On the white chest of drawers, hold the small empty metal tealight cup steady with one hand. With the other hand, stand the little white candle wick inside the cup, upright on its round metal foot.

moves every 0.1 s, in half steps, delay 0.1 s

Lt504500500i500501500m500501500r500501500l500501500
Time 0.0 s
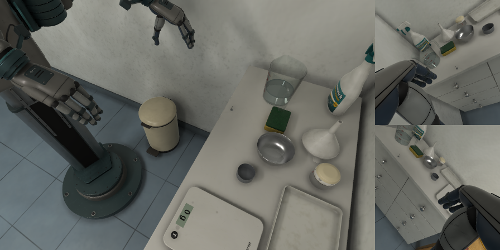C554 R431600333499600500597501476093t515490622i521603619m504605623r487605619l472601598e333515311 L486603404500600500403500524093t515510622i521397619m504395623r487394619l472398598e415571483

Lt506486500i500513503m500513501r499500500l500510505
Li500511503m500519501r499513503l496509505
Lm499515502r497519504l495512505
Li500505501m499518499r497519503l497516505
Li500503501m500518498r499519501l498516504
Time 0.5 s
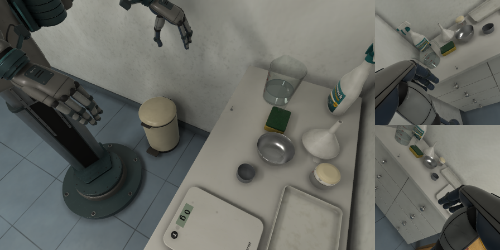C554 R431600333499600500597501476093t515490622i521603619m504605623r487605619l472601598e333515311 L486603404500600500403500524069t521496622i521409622m503416625r484412623l467414605e415571483

Lm501518496r501519500l501516502
Lm501517495r502518498l503515501
Lm501517494r502518497l505514500
Lm501516492r503518495l506514498
Lm501515491r503517494l506514497
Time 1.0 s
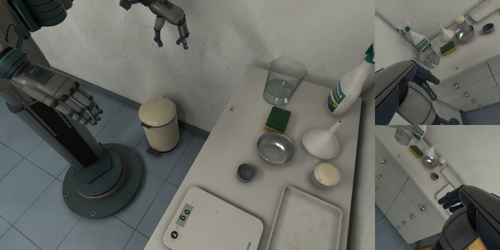C554 R431600333499600500597501476093t515490622i521603619m504605623r487605619l472601598e333515311 L486603404500600500403500524053t521496622i521410623m505446616r487442620l472439607e415571483

Lm500514490r502516493l505514496
Lm500513489r502516491l505513495
Rt502501500i500502499m500503499r500499500l500499500 Lm500512488r502515490l505513494
Rt500516500i501510496m500515496r499500499l500490505 Lm501511487r502513490l504510494
Rt498520502i502509496r499487503l496491505 Lm500510487r501509491l504507495
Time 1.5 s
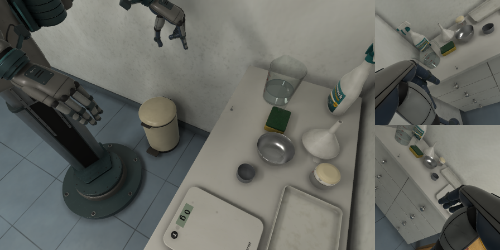C554 R431600333499600500597501476093t516495622i522607618m504610622r487605619l472598600e333515311 L486603404500600500403500524042t521496622i521411623m505467598r491467607l479460599e415571483

Rt497529502i502509495m500511496r497481504l495488505 Lm500507488r501506493l503504496
Rt499525500i501510494r497481503l497484505 Lm500503491r500503494l503503496
Ri501511493r499481501l498484504 Lm500501493r500503494
Rt501510499r501481499l501484502 Lm500500494r500502494l502502497
Rt501506499r502482498l504485501 Lm500499494r501502494l503502496
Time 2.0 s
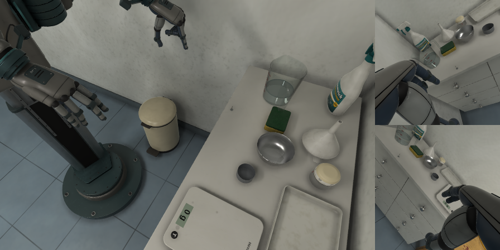C554 R431600333499600500597501476079t514528623i524623609m504621618r485575623l467575608e333515311 L486603404500600500403500524039t521496622i521411623m505473583r491474596l480466594e415571483

Rt501504499i500501500r502482497l505486500 Lm500499494r501502494l503502496
Rr503483495l506486498 Lm500499494r500502494l503502496
Rt501502499r503483494l506486497 Lm500499495r500501494l503502496
Rt501502499r502484492l506486496 Lr500501494l503501496
Rt500502499r502485491l505487495 Lr500500495l503501496
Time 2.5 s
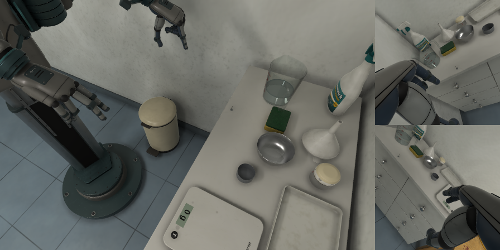C554 R431600333499600500597501476075t515533622i524624608m504621618r489547615l476552605e333515311 L486603404500600500403500524040t521496622i521411623m505471574r492476587l481470588e415571483

Rr502485490l505487494 Lr500500494l502501496
R511498496505502497500t500499500r502487489l504491494 L510502484r500500494l502501496
R527498489512508490500t500499501r501489490l503494495 L526502456r500500494l502501495
R536498483515510487500r501493492l503496496 L543504433500498500500r499499494l503501495
R537498479517510485500r501495493l503497496 L552506417r499499495l503500495
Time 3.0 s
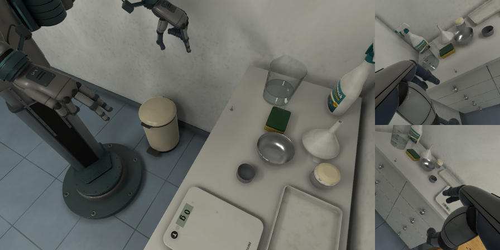C554 R436599332506600507596497472075t515533622i524624608m504621618r491528600l480536596e334517309 L491603396500600500403500524040t521496622i521411623m505471574r492476577l482472581e426570479

R536498483518512483500t500501499r501497494l503497496 L553508413r499499495l502500495
R532498486518512483500r500498494l503498496 L551506413500498500500r500499495l502500495
R529498488518510483500r500498495l503498496 L553504413500498498500r500498495l502500495
R532498486518510483500t500501499r500499494l503498496 L553506413500498498500l502500495
R532498486517512485500r500499494l503498496 L553506411500498498500l502500495
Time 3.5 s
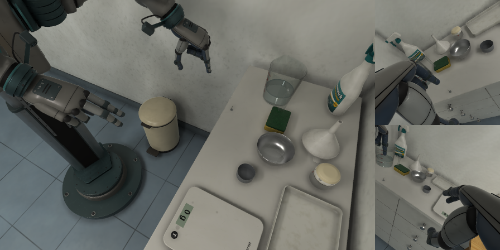C554 R446599328522595522591488461073t515534621i524624608m504621618r492524591l481532590e336521305 L506605372500600500402500522040t521496622i521411623m505471574r492474568l482472574e450572459

R530498486519512486500r500499495l503498496e510510492 L553506411500498498500l502500495
R530498486518512483500r500499494l503499496e509516486 L553506413500498498500l501500495
R530498486518512483500r500500494l502499496 L553506415l501500495
R532496486518512483500r500500495l502499496e504520480 L553504413498498498500l501499495e533514403
R532498486518512483500t500499501r500500495l502499495e508546461 L553504411498496498500l501499495e525512399
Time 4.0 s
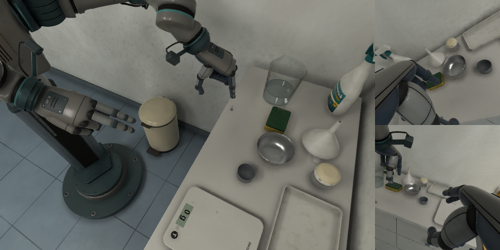C554 R455598325539586534584483448073t515535620i524624608m504621618r492523582l481529585e339525301 L521606347500600500402500520040t521496622i521411623m505471574r492474567l482472568e463575433

R532500486517510485500r500501495l503499495e507564448 L555506415e516506395
R532498482520512484500r500501495l503499495e507562455 L555504413e508502393
R534498483518512483500r499501495l503500495e513558466 L552504417500498498500e499498389
R538498485518512483500r499501495l502500495e514560470 L551502423
R540498486515510487500r499501495l502500495e518550481 L545502430
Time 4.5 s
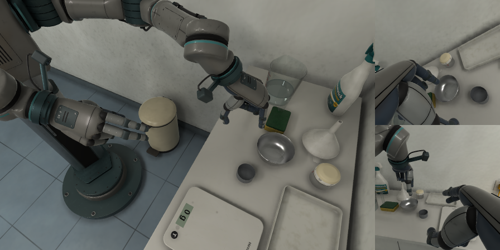C554 R465597322554572543575481437074t515534621i524624608m504621618r492524573l482528578e342542290 L535608324499600501402499518040t521496622i521411623m505471574r492473568l482471564e464576401

R538496485508506491500r499502496l502500495e522532494 L539502441
R529496490l502500495e518516502 L527500461
R513500497502500498500r500501499l502500495 L513498486
Rl502500495
Rl501500495
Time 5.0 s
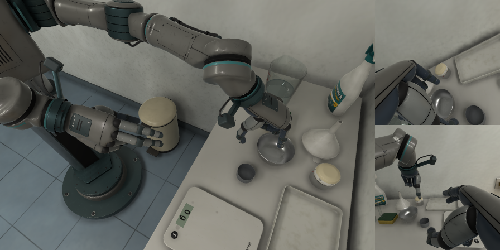C554 R471596319558568545573481434074t515534621i524624608m504621618r492526567l482528571e345546289 L540608315500600500402500518040t521496622i521411623m505471574r492473568l482471564e459573385

Rl501501495 L502500500
Rl501501495
Rl502501496
hold
R500500500
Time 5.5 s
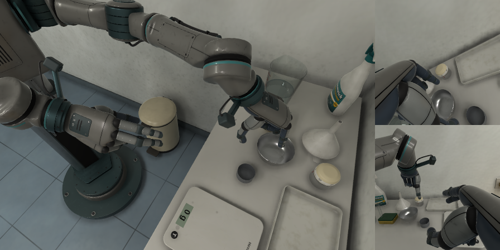C554 R471596319558568544573481434074t515534621i524624608m504621618r492526567l482529566e345546289 L541608315500600500402500518040t521496622i521411623m505471574r492473568l482471564e459573385

hold
hold
hold
R500504500 L500504500
R500514500e500512500 L500514500e500514500
R500526500e500524502 L500526500e500528500
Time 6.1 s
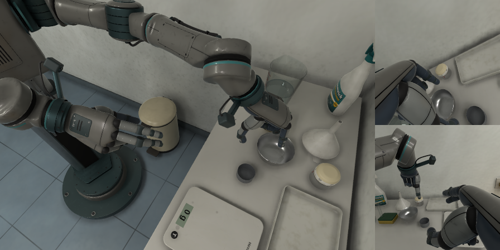C554 R471598319558568544573481434074t515534621i524624608m504621618r492526567l482529565e345548289 L541609315500600500402500518040t521496622i521411623m505471574r492473568l482471564e459574385

R500538500e500536502 L500538500e500538500
R500548500e500546498 L500548500e502544502
R500550500e501548496 L500550500e502544502
R500544500e500544498 L500544500e500542500
R500538500e500540500 L500538500e500538500
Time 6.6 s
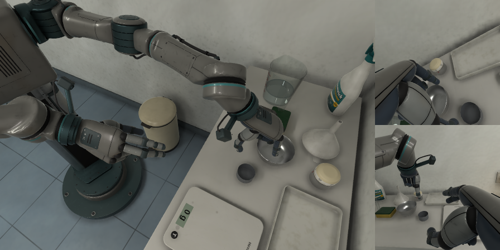C554 R471610319558568544573481434074t515534621i524624608m504621618r492526568l482529565e346559289 L541622315500600500402500518040t521496622i521411623m505471574r492473568l482471564e460586386

R500538500e500540500 L498538500e500540500
R500538500e500538500 L500538500e500540500
R500536500e500536500 L500538500e500538498
R500538500e500536500 L500538500e500536500
R500538500e500538500 L500536500e500536500
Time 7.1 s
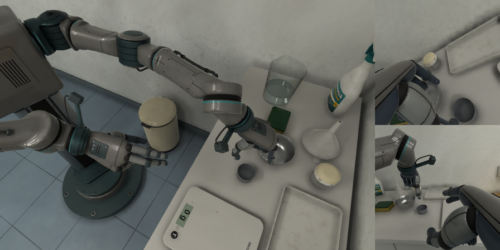C554 R471621319558568544573481434074t515534621i524624608m504621618r492526568l482529565e346570289 L540633315500600500402500518040t521496622i521411623m505471574r492473568l482471564e460597386

R500536500e500538502 L500536500e500536500
R500540500e500542500 L500542500e500542500
R500540500e500540500 L500540500e500540500
R500538500e500536502 L500536498e498538498
R500530500e497532504 L500528500e498536498
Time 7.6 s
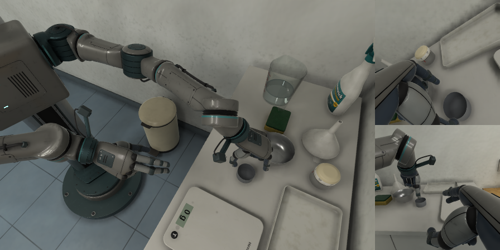C554 R471632319558568544573481434074t515534621i524624608m504621618r492526568l482529565e345581289 L541643315500600500402500518040t521496622i521411623m505471574r492473568l482471564e460608386

R500518500e497520504 L500518500e498524498
Re500506502
hold
hold
hold
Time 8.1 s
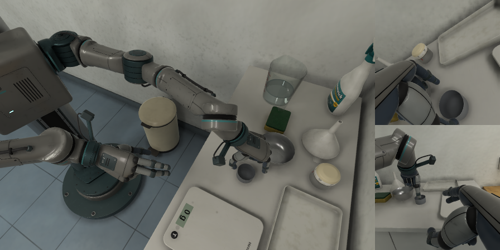C554 R471634319558568544573481434074t515534621i524624608m504621618r492526568l482529565e345583290 L540645315500600500402500518040t521496622i521411623m505471574r492473568l482471564e459611385

L500522502
L500540502
L500542502
L500532500
L500518500
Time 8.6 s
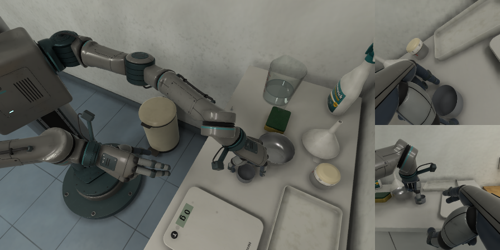C554 R471634319558568544573481434074t515534621i524624608m504621618r492526568l482529565e345583290 L540654315500600500402500518040t521496622i521411623m505471574r492473568l482471564e460614387

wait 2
Lt500498500i500499500
Lt499496500i500501500
hold
Lt499497500i500503500
Lt500498500i500504500
Lt500498500i500505500
Lt500498500i500506500
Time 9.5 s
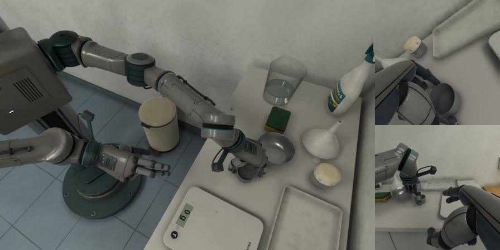C554 R471634319558568544573481434074t515534621i524624608m504621618r492526568l482529565e345584290 L540654315500600500402500518033t520491622i521415623m505471574r492473568l482471564e460615387

Lt500498500i500505500
Lt500498500i500504500
Lt500498500
Lt501498500
Lt501497500
L498500502t501497500
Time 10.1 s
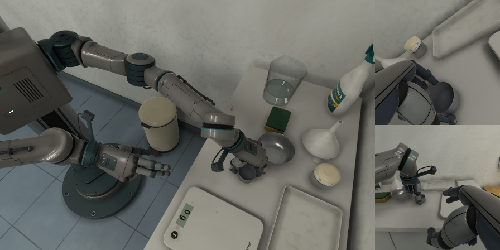C554 R471634319558568544573481434074t515534621i524624608m504621618r492526568l482529565e345584290 L540654315500600500402500518026t521487622i521421623m505471574r492473568l482471564e460615387

L483500503t500496500
L466500505t500496500i500502500
L451500510
L440500512t502497500i499502500
L438502512
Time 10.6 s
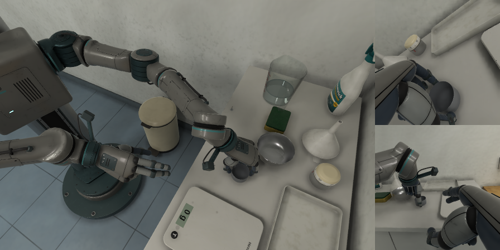C554 R471634319558568545573481434074t515534621i524624608m504621618r492526568l482529565e345584290 L532654317501600500402501518025t521485622i521420623m505471574r492473568l482471564e464616399

L439502510t502498499e508506540
L445502509t501499499e505506534
L451500508i501502501e502506529
L460498506e502500521
L471500504t496498501i501501500e501496515
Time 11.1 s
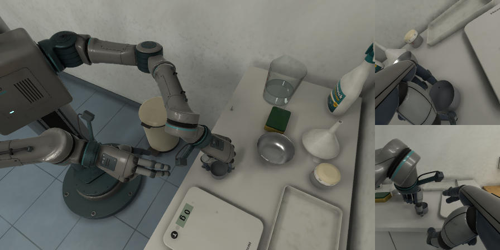C554 R471634319558568544573481434074t515534621i524624608m504621618r492526568l482529565e345583290 L517654319501600500402501518025t523485622i521421623m505471574r492473568l482471564e465617408

L483502503t495497501i501498500e501498506
Lt496495500e500502502
Li500498500
Lt502498500i499498500
Lt503504500
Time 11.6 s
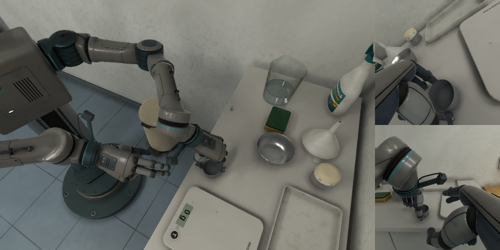C554 R471634319558568544573481434074t515534621i524624608m504621618r492526568l482529565e345583289 L514654320500600500402500518023t518483622i522417623m505471574r492473568l482471564e465617409

Li500501500
Lt503505500i501501500
Li500498500
Lt501503500i500497500
Lt499503500i499496500
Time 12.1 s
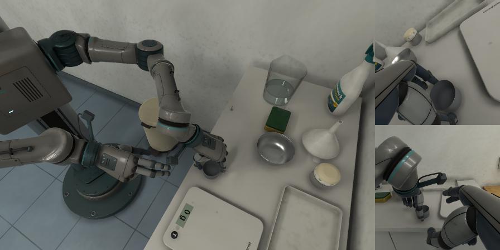C554 R471634319558568544573481434074t515534621i524624608m504621618r492526568l482529565e345583289 L514654320500600500402500518030t523488622i521415623m505471574r492473568l482471564e465617409

Lt499503500i500496500
Lt499503500
Lt499503500
Lt499503500
Lt500502500
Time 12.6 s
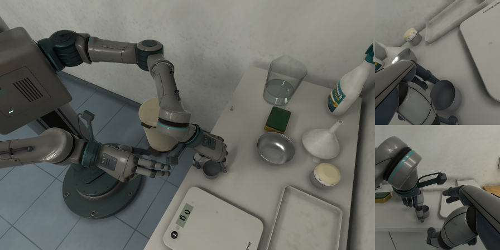C554 R471634319558568544573481434074t515534621i524624608m504621618r492526568l482529565e345583289 L514654320500600500402500518037t521493622i521411623m505471574r492473568l482471564e465617409

hold
hold
R514504501 L506472509
R531506500 L514446523498500502500
R540510502 L524448552493498503500
R544510503 L533466578491494504500
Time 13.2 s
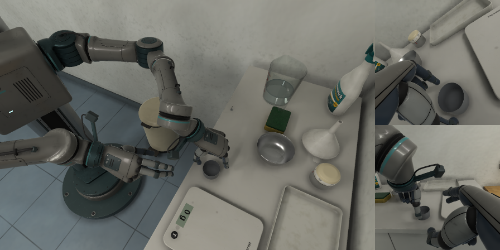C554 R476635319558568545573481434074t515534621i524624608m504621618r492526568l482529565e350585292 L516647323500600499402500518038t521495622i521411623m505471574r492473568l482471564e466614414

R551510502 L538482594487492505500
R555512501 L536492600487494505500
R555514501 L534498599487494505500
R553514501e546520536 L536496600485492505500
R549514502e541518537 L536498600485492505500
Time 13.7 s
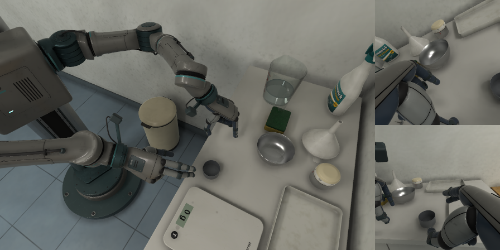C554 R490638320558568545573481434074t515534621i524624608m504621618r492526568l482529565e363588301 L526643349496599486401497511038t521494622i521411623m505471574r492473568l482471564e462613438

R545514501e541516539 L535498597487492505500
R541514500e537518538 L535498597487492505500
R537514500e532526531 L533500595489494504500
R533516501e524534521 L531506586491496504500
R525520499e520542510 L526512571491496502500
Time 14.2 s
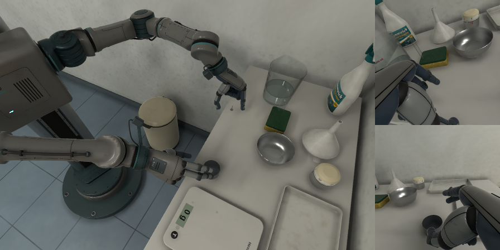C554 R501642321558568545573481434074t515534621i524624608m504621618r492526568l482529565e372594310 L535643375493596474400494505038t521494622i521411623m505471574r492473568l482471564e454610454

R517522497e511538504 L518522551
R509520498e506526501 L510528531
R502512498e500514498 L505520513
hold
hold
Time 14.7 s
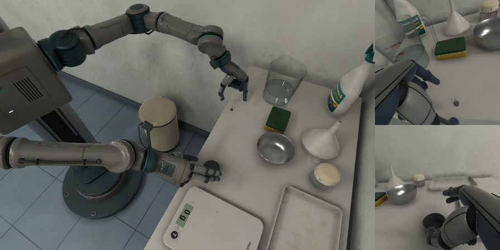C554 R504647321558568545573481434074t515534621i524624608m504621618r492526568l482529565e374601310 L539648385492595471400493504038t521494622i521411623m505471574r492473568l482471564e451610458

hold
hold
Lt500495500i500502500
Lt499480500i500518501
Lt499474499i500513501
Lt500479498i500511500
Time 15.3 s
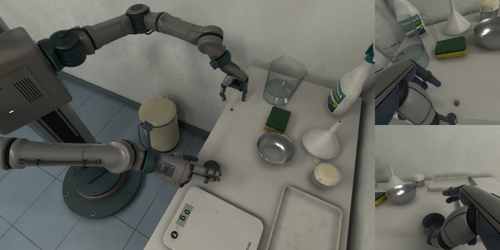C554 R504647320558568545573481434074t515534621i524624608m504621618r492526568l482529565e374601310 L539648385492595471400493504015t520478623i521424624m505471574r492473568l482471564e451610458

Li500513499
Lt500496500
Lt500501501
hold
hold
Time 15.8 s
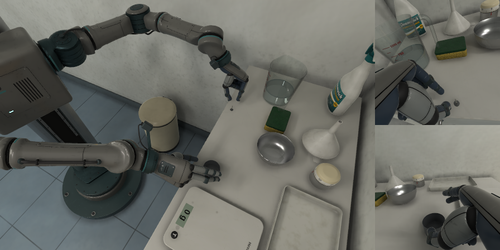C554 R504647320558568544573481434074t515534621i524624608m504621618r492526568l482529565e374601310 L539648385492595471400493504000t521468622i521437623m505471574r492473568l482471564e451610458

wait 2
R509514506t499497500i500501499
R516528512
R519532514
R518530512t500499500
R516526512
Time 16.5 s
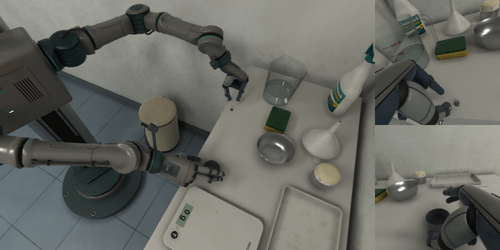C554 R508653323558568545573481434077t515531621i524625608m504621618r492526568l482529565e377607315 L539648385492595471400493504000t521469622i521437623m505471574r492473568l482471564e451610458

R512518509
R507510506t500501500
hold
R500500498
hold
hold
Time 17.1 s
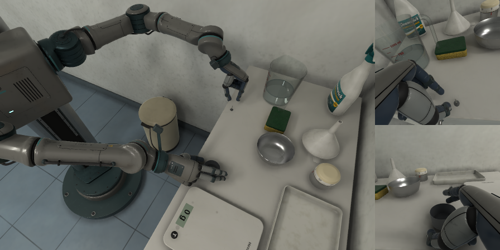C554 R510656324558568545573481434076t515532621i524625608m504621618r492526568l482529565e379611318 L539648385492595471400493504000t521469622i521437623m505471574r492473568l482471564e451610458

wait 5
Rt501495500m500494502
Rt501508498
Rt501511498m500494502
Rt500511498m500494502
Rt501509498m500495502
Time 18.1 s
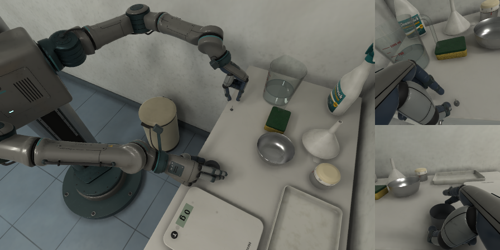C554 R510656324558568545573481434064t516540620i524625608m504614620r492526568l482529565e379610318 L539648385492595471400493504000t521469622i521437623m505471574r492473568l482471564e451610458

Rm500495501
Rm500497501
Rt499500500m500496501
Rt498498500
Rm500497501
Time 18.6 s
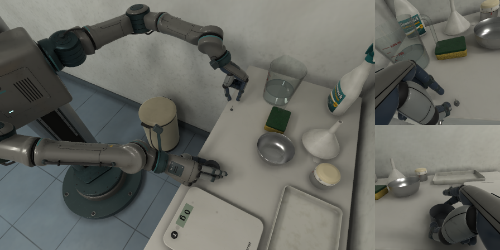C554 R510656324558568545573481434059t516543619i524625608m504609622r492526568l482529565e379610318 L539648385492595471400493504000t521469622i521437623m505471574r492473568l482471564e451610458

R502500500t498500499
Rm501498501
R500500502
hold
hold
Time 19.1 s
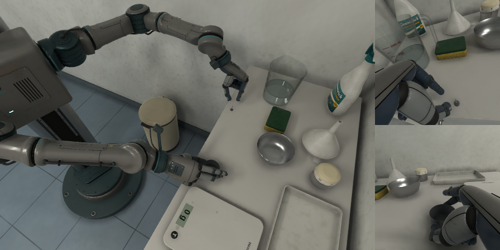C554 R510656325558568545573481434060t514542619i524625608m505608622r492526568l482529565e379610318 L539648385492595471400493504000t521469622i521437623m505471574r492473568l482471564e451610458

L498506491
L495514485
L495520483
L497522483
L497520487
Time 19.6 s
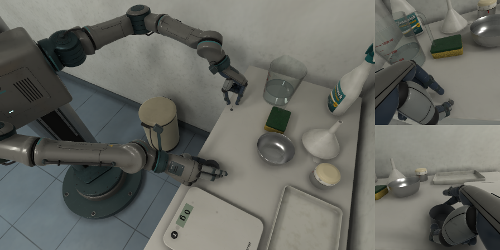C554 R510656325558568545573481434060t514542619i524625608m505608622r492526568l482529565e379610318 L538652382492595471400493504000t521469622i521437623m505471574r492473568l482471564e452610456

L497516493
L498510498
hold
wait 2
Lt499498500i500503499
hold
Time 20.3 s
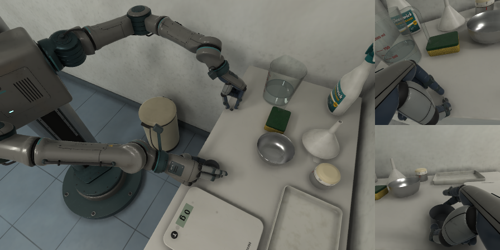C554 R510656325558568545573481434060t514541619i524625608m505608622r492526568l482529565e379610318 L537654381492595471400493504000t520468622i521438623m505471574r492473568l482471564e452611456

Lt499498500
Lt500497500i500501500
Li500501500
Lt500497500
Lt500497500i500501500
Lt500497500i500501500
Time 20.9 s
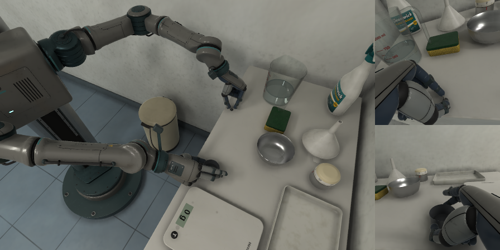C554 R510656325558568545573481434060t514541619i524625608m505608622r492526568l482529565e379610318 L538654381492595471400493504000t520464622i521441622m505471574r492473568l482471564e452611456

Lt500497500
Lt501497499i500503499
hold
hold
Lt500499500i500501500
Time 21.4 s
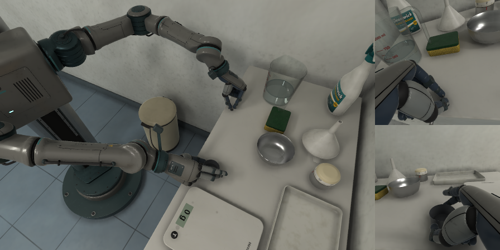C554 R510656325558568545573481434060t514541619i524625608m505608622r492526568l482529565e379610318 L538654381492595471400493504000t521460621i521444621m505471574r492473568l482471564e452611456

L500496500
L500478498
L498460489i499503499
L487454467t501499500
L477458442t501498500
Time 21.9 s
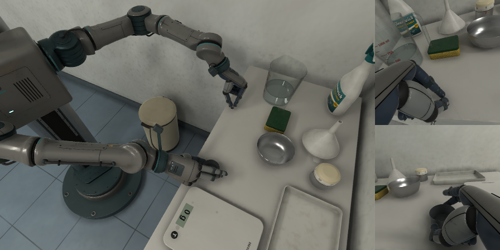C554 R510656325558568545573481434060t514542619i524625608m505608622r492526568l482529565e379610318 L537648379492595471400493504000t521460622i521445621m505471574r492473568l482471564e453611455

L470470420
L466486411t501497499
L462496406
Re500500498 L462498406t501498499e526516446
L462498406t500499499e522518443
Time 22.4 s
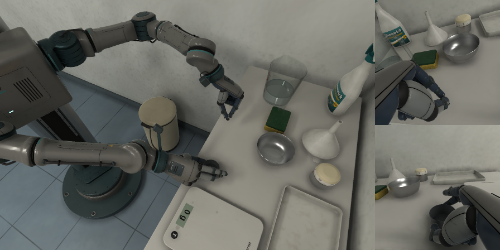C554 R510656325558568545573481434060t514542619i524625608m505608622r492526568l482529565e379610318 L528643356493595471400493504000t522459622i521445621m505471574r492473568l482471564e460613443

L462500406
L464498409
L467500415
L471500424
L473502433
